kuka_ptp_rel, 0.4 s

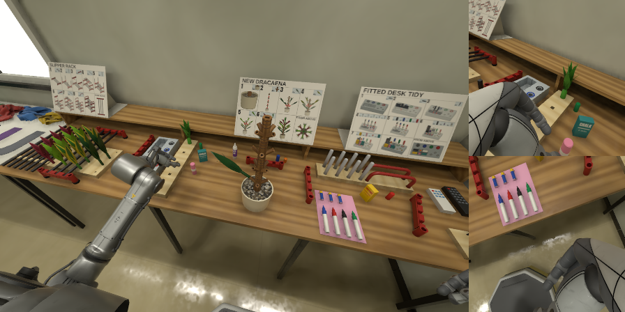R joints 33 122 -75 123 -48 45 -139, 297 -392 269, -35 75 -55, 47 -37 -80, 14, tips 15 29 134, 16 72 136, 7 47 80, -11 44 71. L joints 1 31 -3 123 12 -70 86, 595 382 182, 51 -47 -72, -64 -77 5, 14, tips 15 -29 134, 17 -72 135, 6 -47 80, -10 -44 71. Torso joints 750. Base. Camera 133 17 713, 71 16 -69, 22 -98 0

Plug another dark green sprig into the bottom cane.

R: PTP_REL {A1 -0.05, A2 -0.62, A3 1.22, A4 0.08, A5 -1.05, A6 0.47, A7 2.04}
R: GRIP(14.2)
L: PTP_REL {A1 0.16, A2 0.15, A3 0.23, A4 -1.03, A5 0.63, A6 0.68, A7 -0.25}
L: GRIP(14.4)
SET_base({forward 18.4, left 16.3, turn_left 2.57})
